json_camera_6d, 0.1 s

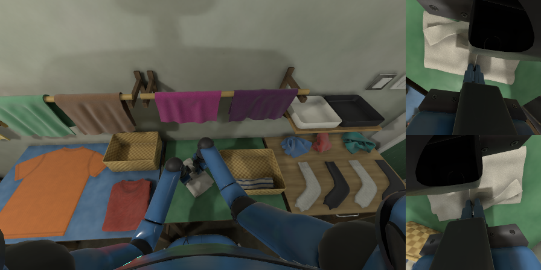R -24 204 886, -17 70 69, -63 -61 47, 8. L -87 243 854, 15 50 85, 63 62 -47, 4. Base. Head -3 52. Camera 1624, 0 -62 -78
{"right": {"position": [-0.024, 0.204, 0.886], "rotation": [-0.757, 0.358, -0.546, -0.631, -0.615, 0.472], "gripper": 0.008}, "left": {"position": [-0.087, 0.243, 0.854], "rotation": [0.763, -0.608, 0.220, 0.628, 0.617, -0.474], "gripper": 0.004}, "base": [0.000, 0.000, 0.000], "head": [-0.053, 0.900]}

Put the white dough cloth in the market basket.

{"right": {"position": [-0.023, 0.194, 0.872], "rotation": [-0.754, 0.364, -0.547, -0.631, -0.634, 0.448], "gripper": 0.006}, "left": {"position": [-0.086, 0.235, 0.841], "rotation": [0.767, -0.605, 0.214, 0.628, 0.636, -0.449], "gripper": 0.005}, "base": [0.000, 0.000, 0.000], "head": [-0.053, 0.900]}
